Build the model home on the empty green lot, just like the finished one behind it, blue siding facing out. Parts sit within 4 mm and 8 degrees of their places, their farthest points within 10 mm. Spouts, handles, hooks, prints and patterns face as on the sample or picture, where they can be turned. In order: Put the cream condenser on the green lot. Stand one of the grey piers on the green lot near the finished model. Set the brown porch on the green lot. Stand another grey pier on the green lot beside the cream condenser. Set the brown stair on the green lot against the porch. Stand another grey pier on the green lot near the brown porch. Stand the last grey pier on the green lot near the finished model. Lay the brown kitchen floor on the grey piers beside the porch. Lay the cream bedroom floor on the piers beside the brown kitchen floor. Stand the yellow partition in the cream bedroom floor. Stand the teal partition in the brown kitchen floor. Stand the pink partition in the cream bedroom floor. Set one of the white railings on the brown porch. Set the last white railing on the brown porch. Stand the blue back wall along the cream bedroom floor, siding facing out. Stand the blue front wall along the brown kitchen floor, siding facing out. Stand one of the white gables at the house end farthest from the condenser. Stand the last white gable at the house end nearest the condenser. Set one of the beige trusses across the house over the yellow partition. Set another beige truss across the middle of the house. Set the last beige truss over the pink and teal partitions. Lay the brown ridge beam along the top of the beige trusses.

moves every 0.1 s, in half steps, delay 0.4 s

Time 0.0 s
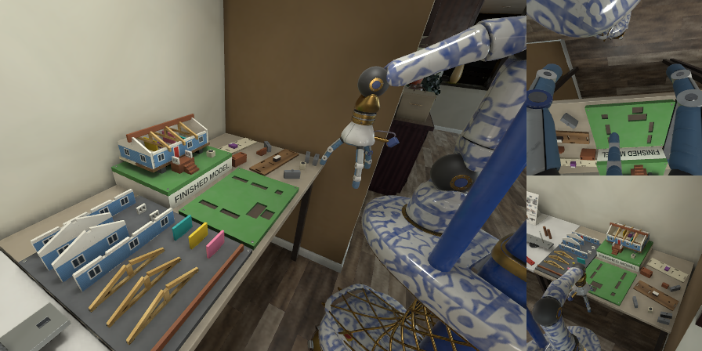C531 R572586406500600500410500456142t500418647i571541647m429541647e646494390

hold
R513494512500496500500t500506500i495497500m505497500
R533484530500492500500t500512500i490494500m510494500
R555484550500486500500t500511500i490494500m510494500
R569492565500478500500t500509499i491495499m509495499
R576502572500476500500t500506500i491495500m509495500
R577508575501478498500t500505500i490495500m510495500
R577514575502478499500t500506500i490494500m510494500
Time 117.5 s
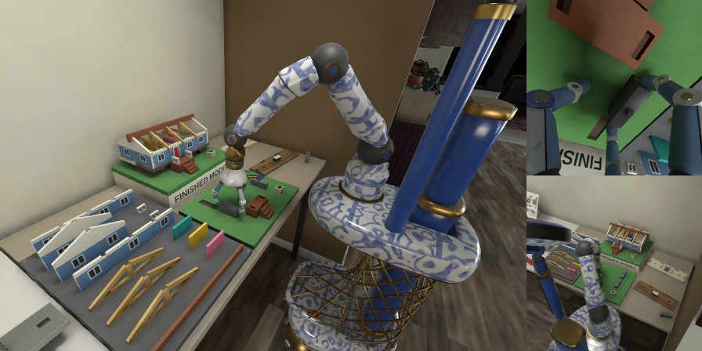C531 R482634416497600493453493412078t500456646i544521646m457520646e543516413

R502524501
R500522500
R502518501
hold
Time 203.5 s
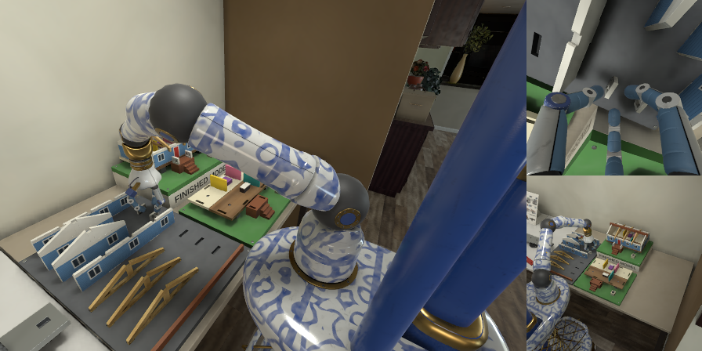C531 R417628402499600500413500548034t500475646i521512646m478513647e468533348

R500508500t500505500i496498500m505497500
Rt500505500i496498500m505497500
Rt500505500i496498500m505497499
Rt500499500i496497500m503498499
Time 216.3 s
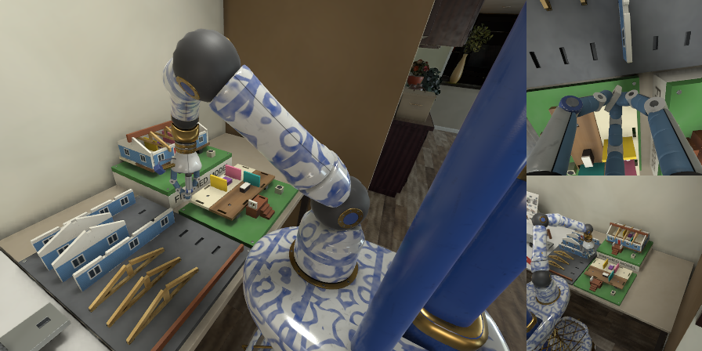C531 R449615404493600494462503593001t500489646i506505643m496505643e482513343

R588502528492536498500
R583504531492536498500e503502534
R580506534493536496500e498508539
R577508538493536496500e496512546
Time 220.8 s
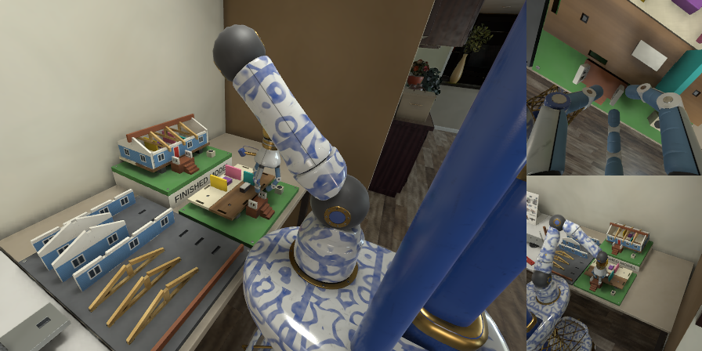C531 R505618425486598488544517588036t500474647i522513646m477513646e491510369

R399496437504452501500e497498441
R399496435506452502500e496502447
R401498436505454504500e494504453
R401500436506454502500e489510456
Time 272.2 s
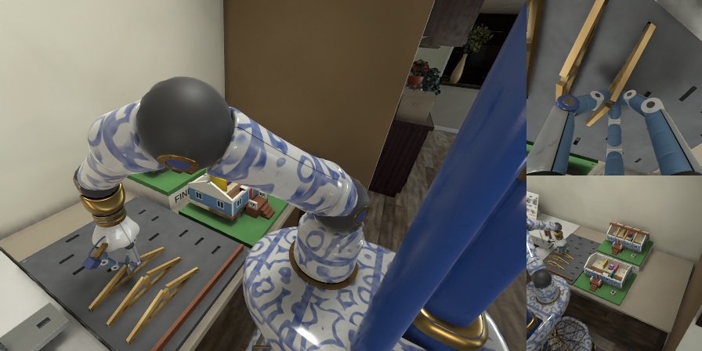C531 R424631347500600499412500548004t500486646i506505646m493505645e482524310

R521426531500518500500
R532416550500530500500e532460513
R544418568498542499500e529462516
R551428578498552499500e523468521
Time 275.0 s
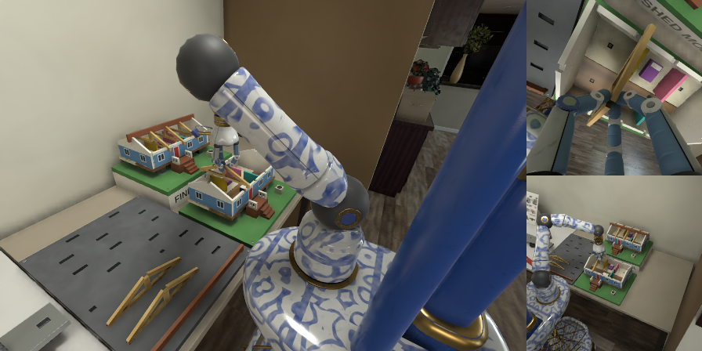C531 R474601426499600499548502588004t500486646i506504646m493505645e481515349

R500506500
R500508500i490489492
R500510500
R502510501
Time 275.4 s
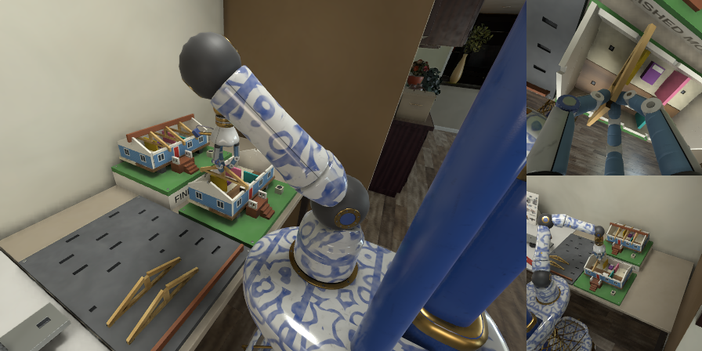C531 R474602426496600496549506587004t500486646i506504646m493505645e481515351

R502510501
R500510500
R500512500
R500512500
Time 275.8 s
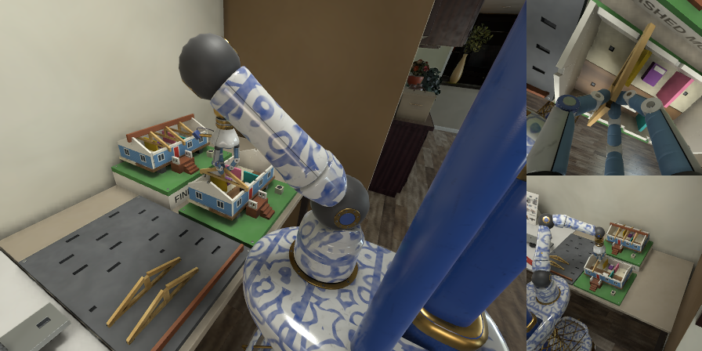C531 R474604426496600496549506587004t500486646i506504646m493505645e481515352

R500510500
R500508500e494508500
Re494506498
hold
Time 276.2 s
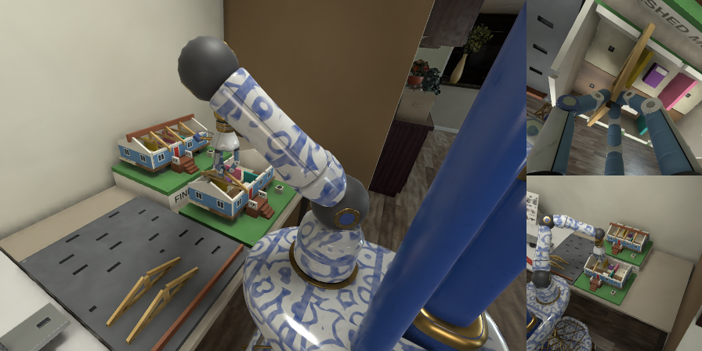C531 R474607426496600496549506587004t500486646i506504646m493505645e480516352

hold
Rt501512494i490491493m507494495
Rt500506497i495495497m503497498
R500500500t500499500i500499500m500500501
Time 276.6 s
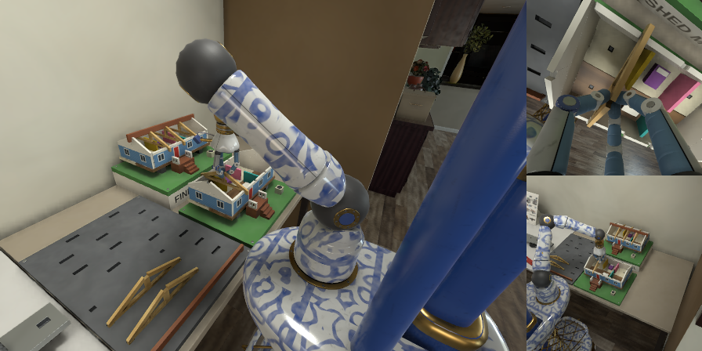C531 R474608426496600496549506587004t500486646i506504646m493504645e479517352

Ri501500500m499500500
Rt500499500i502501500m499501500
Rt500498499m498501499
R500500500t500497500i503501500m497502500
R500496500t500490500i513507500m489505501
R502488501t500490500i513507500m488506501
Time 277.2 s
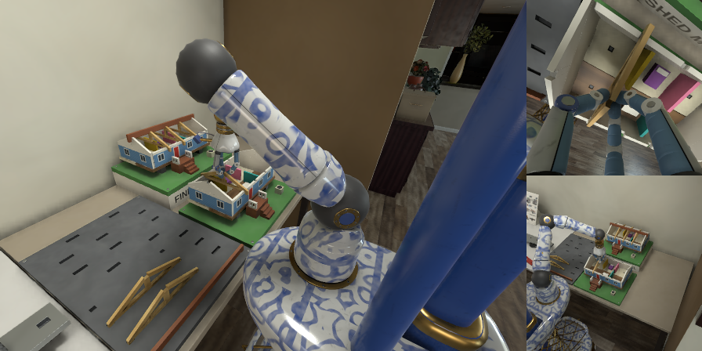C531 R474608426496600496549506587007t500484647i507505647m492505646e479517352

R502476501t500494500m490505501
R500464500500498500500t500499500
R492456483500490500500t500502500
R482454460500478500500
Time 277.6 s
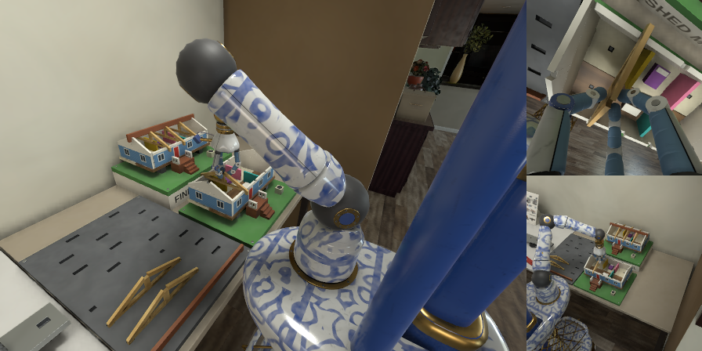C531 R474607426496600496549506587021t500477646i514508646m486508646e479517352

R469466425502458501500t500501500e528468435
R458484402502444501500e536468423
R454496388502438501500e542470420
R454502388500438500500e542476429
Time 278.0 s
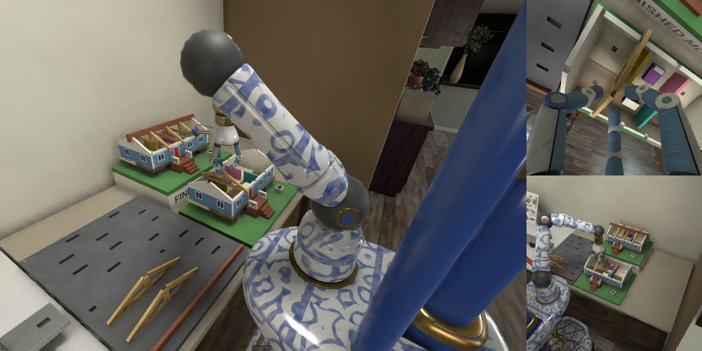C531 R473599424496600496544506590033t500475646i521513646m479512646e482514350

R452508385500440500500e543480435
R454512388500444500500e539486442
R453516390502446501500e535490449
R453518390502446501500e529494454
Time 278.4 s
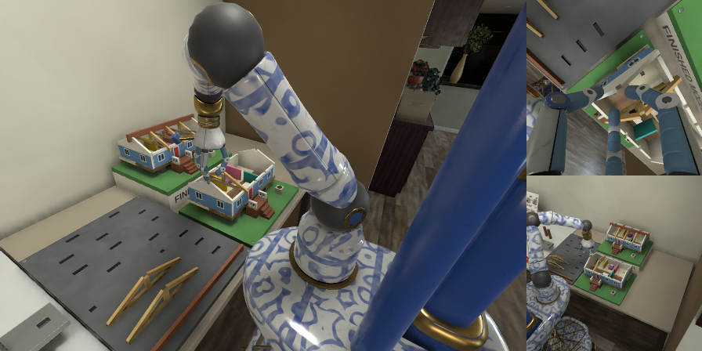C531 R464596403496600497505504600033t500475646i521513646m479512646e490507335

R454524388500446500500e522500458
R453530390500444500500e514506462
R455538392502442501500e508512465
R456544395502442501500e499516466
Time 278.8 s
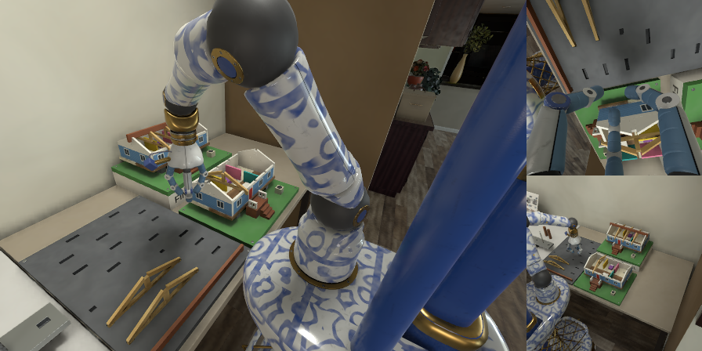C531 R454599379498600497464502593033t500475646i521513646m479512646e498504322

R460556404502448501500e488524468
R465564416500456500500e479530471
R475564441500472500500
R485558465500486500500
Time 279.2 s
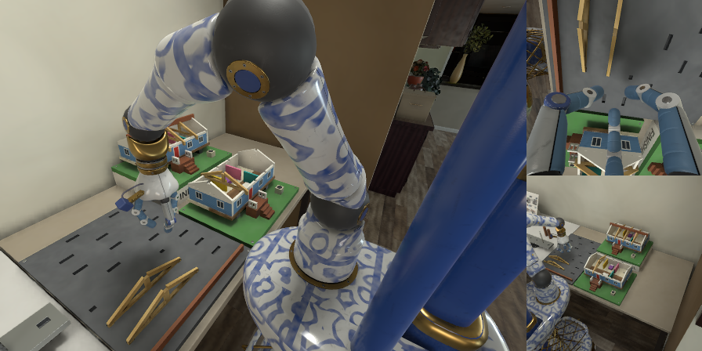C531 R445606356499600499429501571033t500475646i521513646m479512646e501505313

R494536486
R499512498
hold
hold
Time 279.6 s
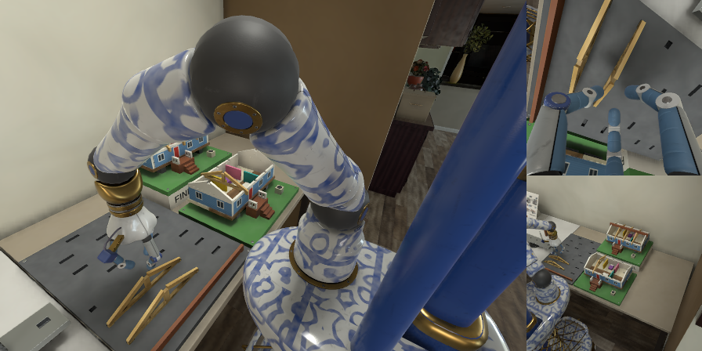C531 R438619340501600500413501549033t500475646i521513646m479512646e498511306

R501518502499500502500t500502500i498499500m502499500
R501534502t500504500i496497500m503498500
R502538501t500504500m503498500
R500532500t500504500i496497500m504498500
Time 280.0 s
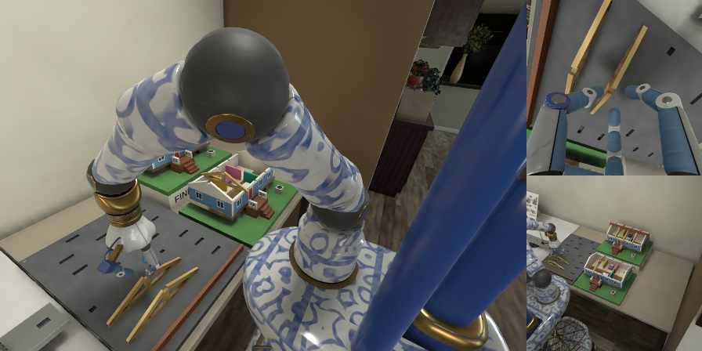C531 R438622339500600500412501548033t500475646i521513646m479512646e495513305

R502520501t500504500i496498500m504498500
Rt500504500i496498500m504498500
Rt500504500i496498500m504498500
Rt500504500i496498500m504498500
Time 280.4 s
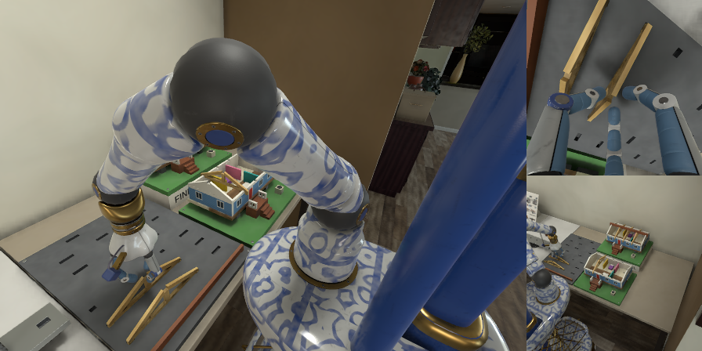C531 R438629339500600499412500548026t500479646i518510647m482511646e493515305

Rt500504500i496497500m504498500
Rt500504500i496497500m504497500
Rt500499500i499500500m504497500
Rt500499500m504497500
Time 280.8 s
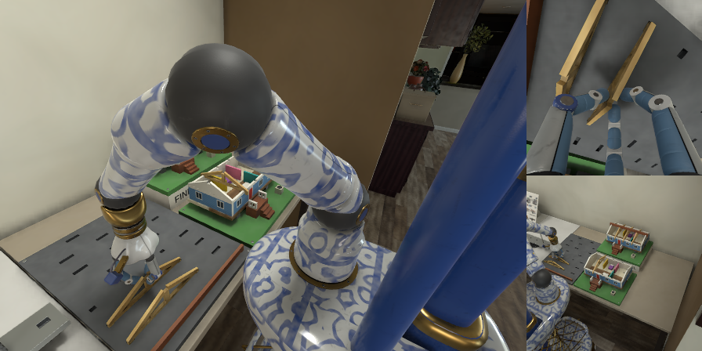C531 R438630339500600499412500548016t500484646i514508647m486508646e492516306

Ri500500499m505497499
Rm506497499
Rm506496499
Rt500503499i498498499m503498498
Rt500507497i493495496m507495495
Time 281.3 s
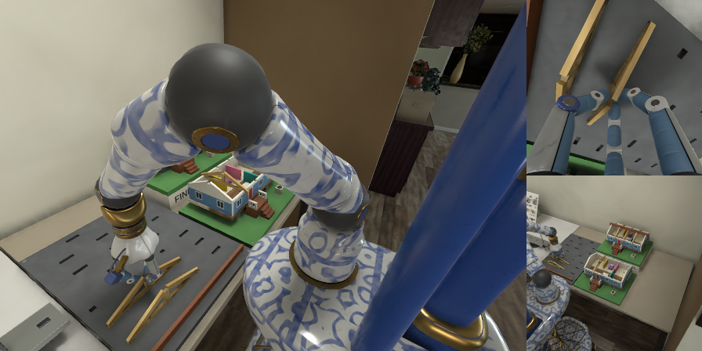C531 R438630339500600499412500548012t500484647i512507647m490506647e492516306

Rt500511495i488493493m512492491
Rt500512495i488493493m514491491
R500492500t500511494
R500480500t500511495e509494496
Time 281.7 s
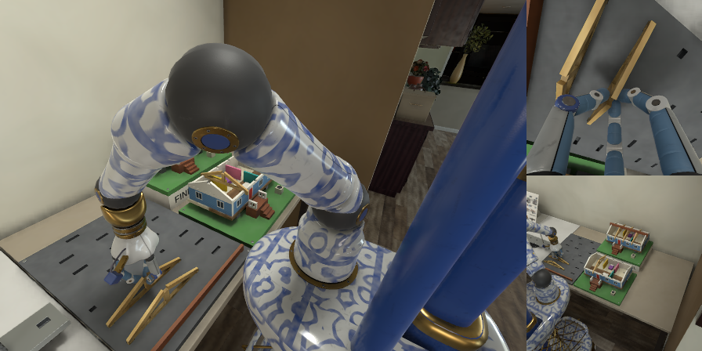C531 R438630339500600499412500548009t500484647i511506646m492505647e492516306

R501466502500502500500e518488496
R502452507499504502500e522480502
R507438519500508500500
R514424533500512500500
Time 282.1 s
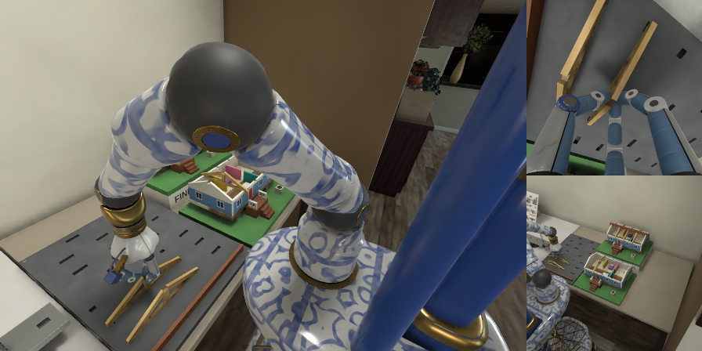C531 R438629339500600499412500548004t500486646i508505645m494505646e492516306

R520420547500520500500
R527426561500530500500
R531436569501534498500
R532446571501536498500e514484518
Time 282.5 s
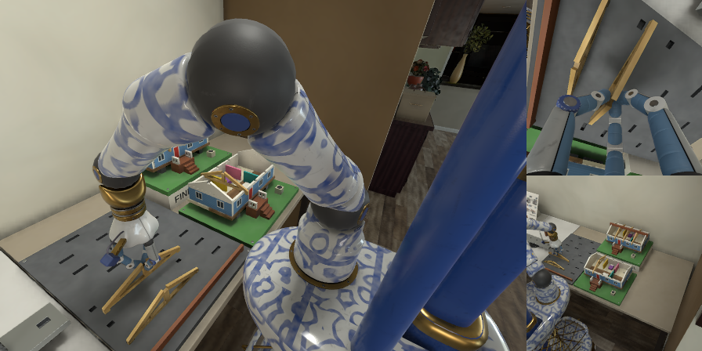C531 R439618342499600499414500552004t500486646i508505645m494505646e497512306

R532454573500536500500e508490517
R531460575500536500500
R535466578501536498500
R538470583501538498500
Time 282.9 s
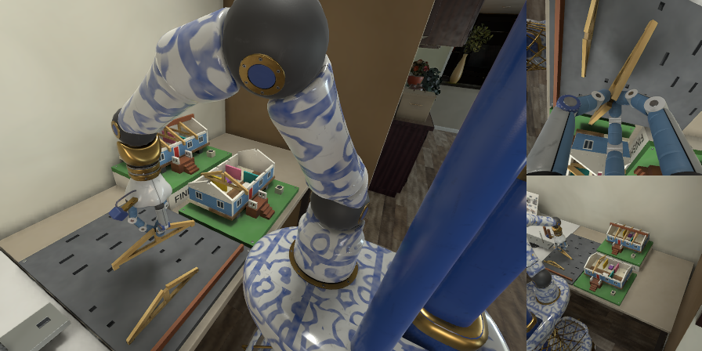C531 R445603355499600499427500568004t500486646i508505645m494505646e504504312

R537472585500538500500m511490491
R538476587500536500500e479500530
R538480589501536498500e473506532
R540484590501536498500e469508537
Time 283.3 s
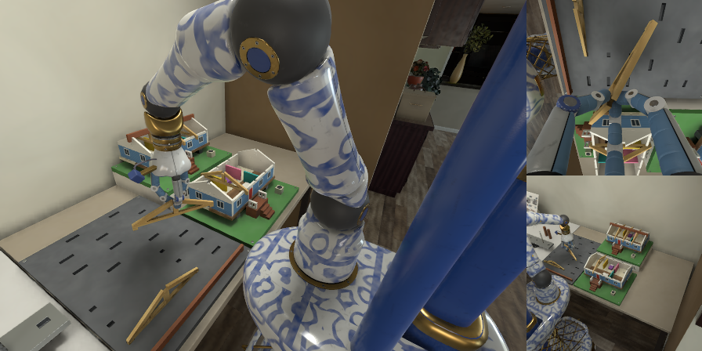C531 R452595371499600499448500585004t500486646i508505645m494505646e505501316

R541488592500536500500e469508543
R540492590500536500500
R538496587501536498500
R537498585501538498500
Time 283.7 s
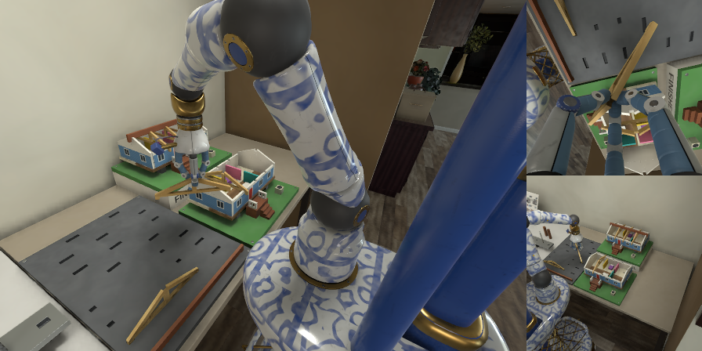C531 R460590390499600499473501596004t500486646i508505645m494505646e501501323

R536502582500536500500
R536506580502536501500e468524556
R535510578502536501500m512492492e468528556
R533512575500538500500e471528561
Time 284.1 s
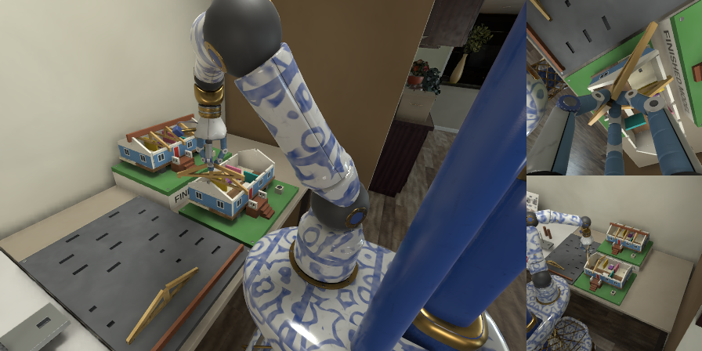C531 R468589409499600498500502600004t500486646i508505645m494505646e495503334

R533520575500536500500e474530565
R533532577500532500500e475536570
R530542566500526500500
R522546548502516501500
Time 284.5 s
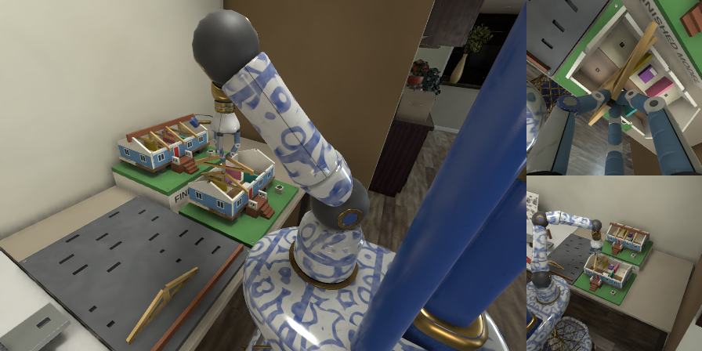C531 R476590425498600498527502596004t500486646i508505645m494505646e488508346

R514536526502508501500
hold
hold
hold
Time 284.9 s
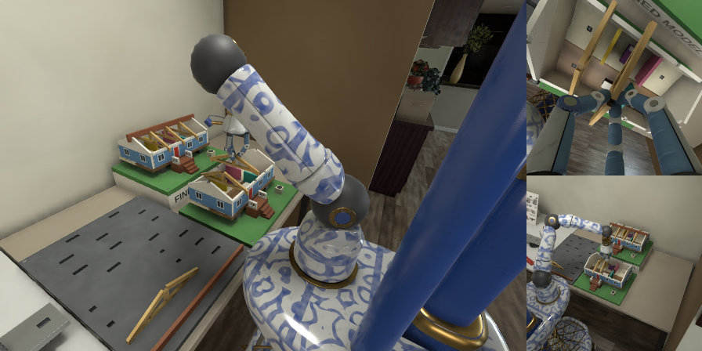C531 R482598441498600498547503588004t500486646i508505645m495505646e483515361

hold
R498502499498500499500
R499504498493500502500
R499504498491500504500
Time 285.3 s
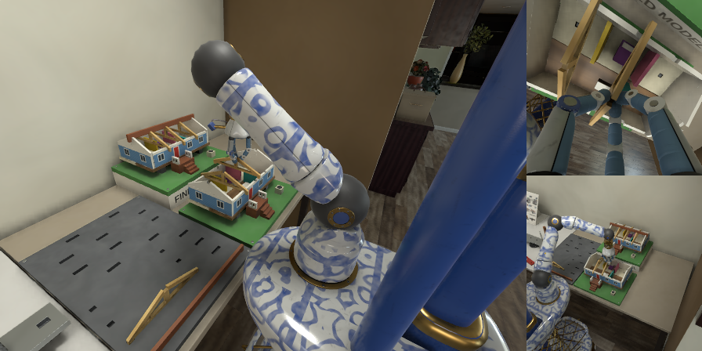C531 R483601443498600498549503587004t500486646i508505645m495505646e482518365

R500504500
R498506499
R500508500
R500510500
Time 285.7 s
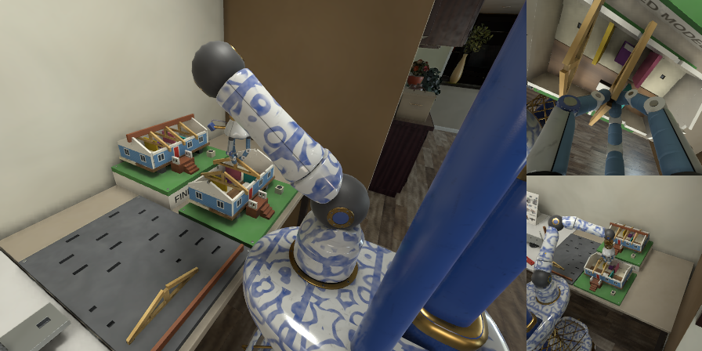C531 R483602442497600495549506587004t500486646i508505645m495505646e482518366

R500510500
R500510500
R502512501
R502512501
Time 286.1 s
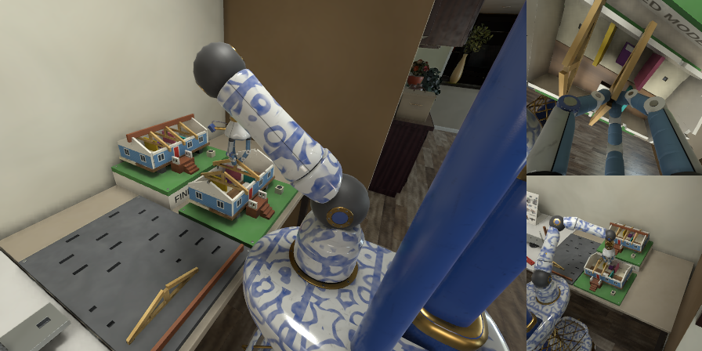C531 R483603442496600494549507587004t500486646i508505645m495505646e482518368

R500510500
R500510500i490494494m511490492
R501508498
R501504498
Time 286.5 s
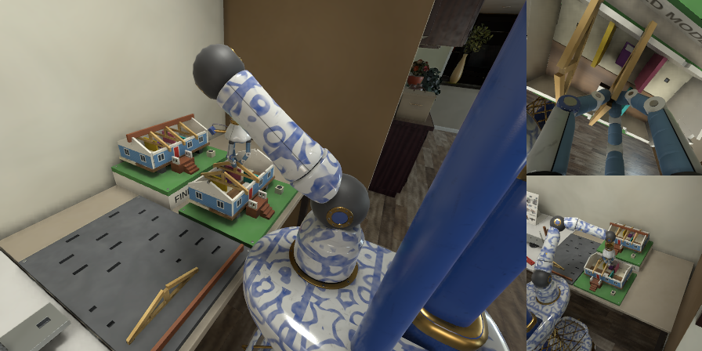C531 R483606442496600494549507587004t500486646i508505645m495505646e482519368

hold
R500502500
hold
Rt500507497i493496496m508493495
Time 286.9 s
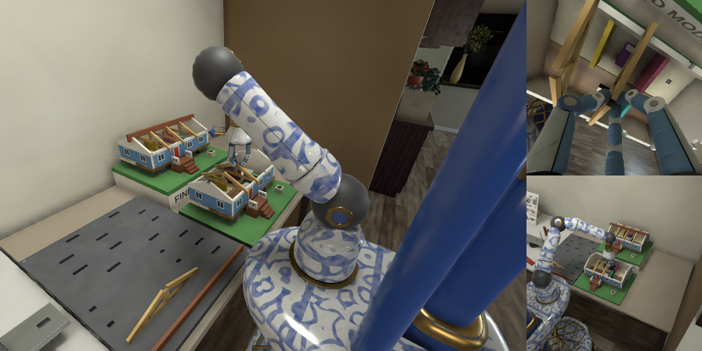C531 R483608442496600494549507587004t500486646i508505645m494505646e481520369

R500500500t500502499i498499499m502498499
Rt500499500i501500500m499500500
Rt500499500i501501500m499501500
Rt500498500i502501500m498501500
Rt500498500i502501500
R500498500t500494500i506503501m492504500
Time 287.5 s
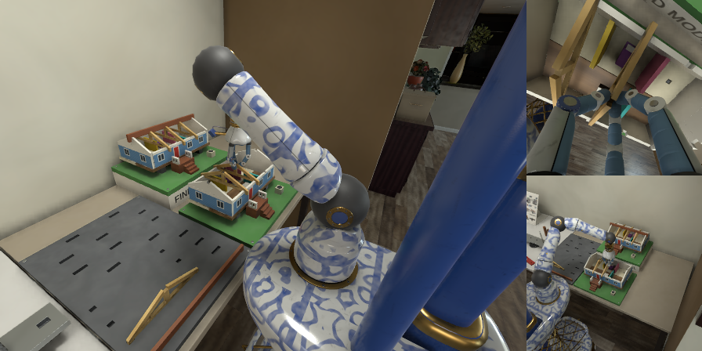C531 R483607442496600494549507587006t500485647i508505645m494505646e481520369

R500494500t500490499i511506501m486507500
R499488502t500493499i510505501m488506500
R501476502t500497500
R501466498i504502501
R496458482500494500500e506484477
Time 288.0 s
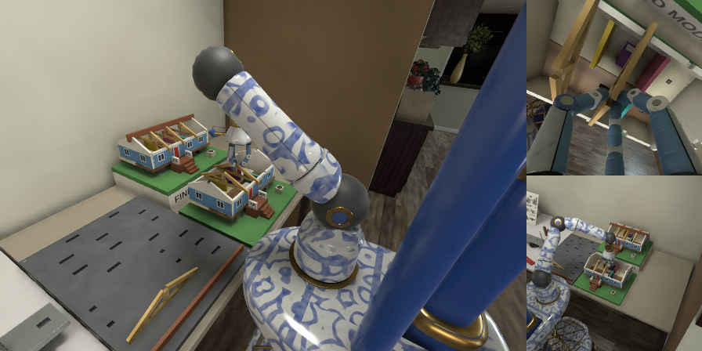C531 R483608442496600494549507587012t500482647i511507645m491507646e481520369

R489456464500486500500m499500500
R483470441500474500500
R479484426499466502500
R478492419499464502500
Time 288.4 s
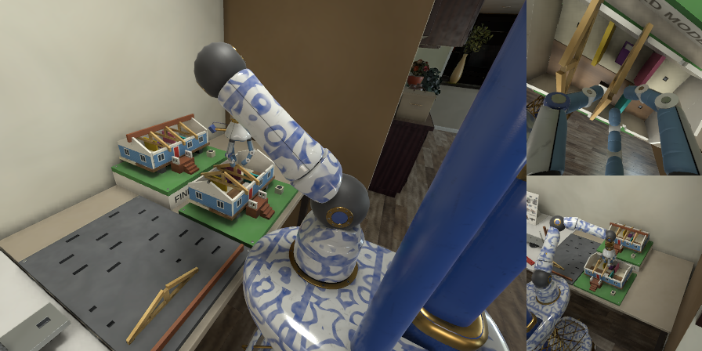C531 R483603442496600494549507587032t500475647i520512646m480513646e483518368

R478496419500464500500e522470434
R477500419500462500500e522474434
R476502415500462500500e530474436
R474502412500462500500e536474437
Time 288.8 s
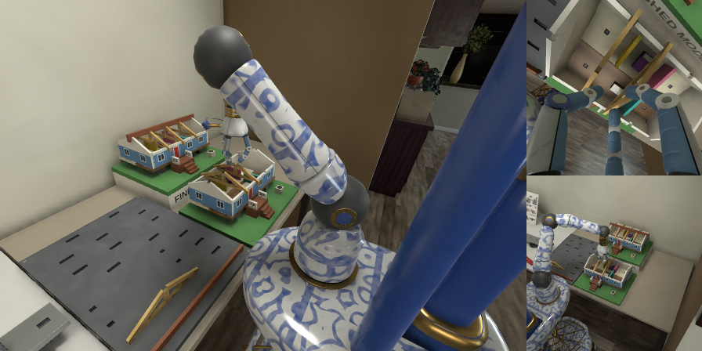C531 R480596431497600494533507594033t500475647i521512647m479513646e486511357

R473504408501462502500e540476438
R474506406499462502500
R472508403500462500500
R472510403500464500500
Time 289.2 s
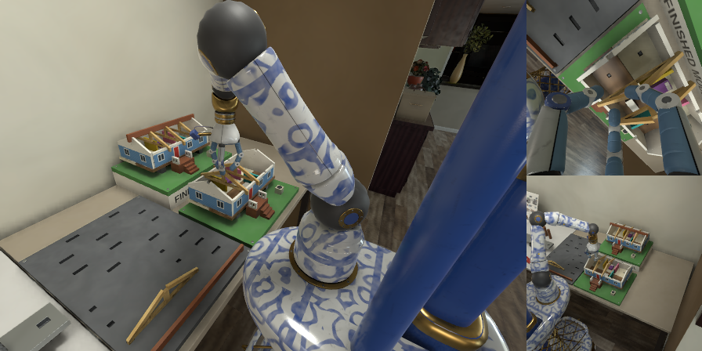C531 R475596413498600494506506600033t500475647i521512647m479513646e492505342

R471512401502464501500
R473514401502462501500e537494454
R473516401500462500500e532498459
R472520403499462502500e528498466
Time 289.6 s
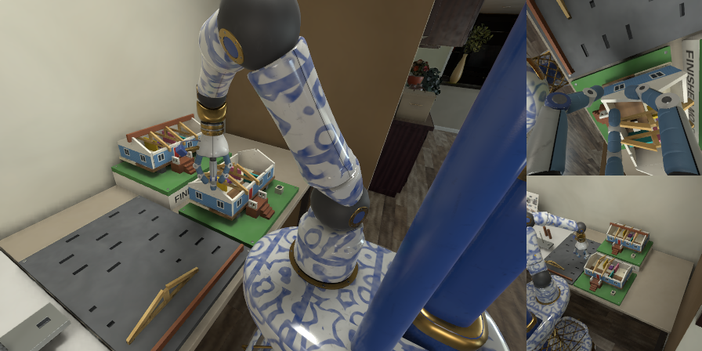C531 R469597393498600495478505597033t500475647i521512647m479513646e501500329

R473522410501464502500
R474524412502462501500
R476526415502462501500
R477530417500462500500
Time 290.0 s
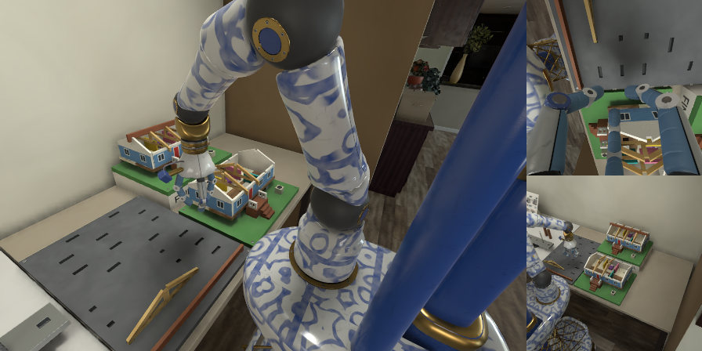C531 R464601372500600496452503588033t500475647i521512647m479513646e509498319

R477536417501464502500e498514470
R477546419501468502500e489522464
R479556424502472501500e480528466
R484556446500480500500e476528475
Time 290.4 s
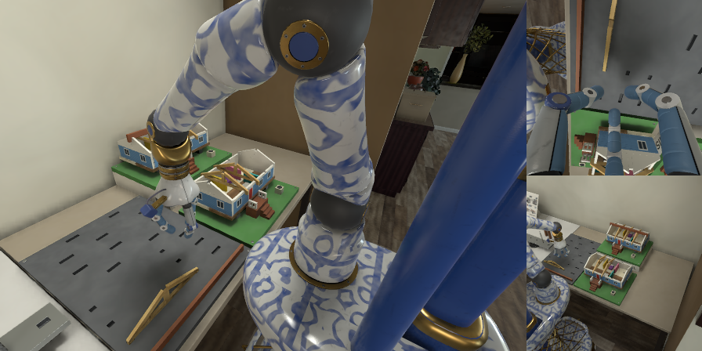C531 R458606353500600498430501571033t500475647i521512647m479513646e513499313

R490548468e476524483
R497528487498498501500
hold
hold
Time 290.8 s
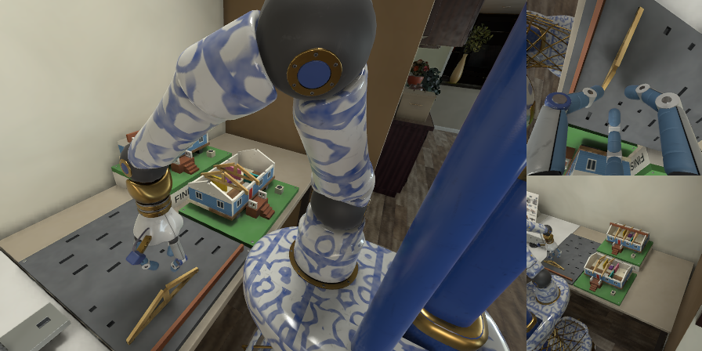C531 R454616336500600500415500552033t500475647i521512647m479513646e511503306

hold
R500510500t500504500i497498500m502498500
R500522500t500505500i496497500m503498500
R499530502t500505500i496497500m504498500
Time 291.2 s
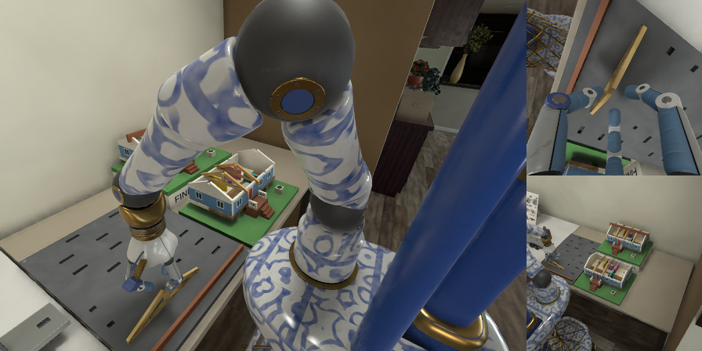C531 R452622331500600500412500548033t500475647i521512647m479513646e507507303

R499530502t500505500i496497500m504498500
R500526500t500505500i495498500m504498500
R500518500t500505500i495498500m504498500
R500510500t500505500i495498500m504498500
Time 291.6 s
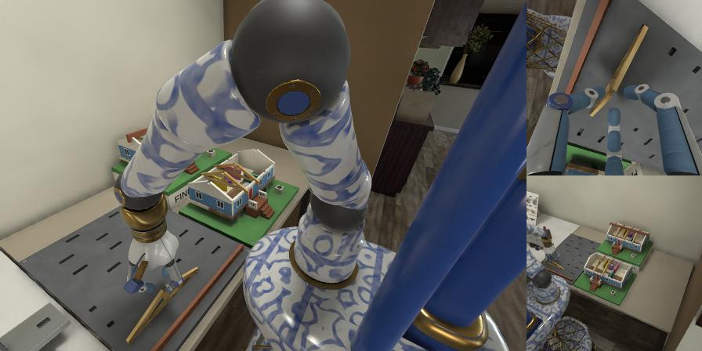C531 R452625331500600499412500548029t500478647i519511647m480512646e506507303

Rt500505500i495497500m504498500
Rt500503500i495497500m504497500
Rt500500499i500499499m504497500
Rm505497500
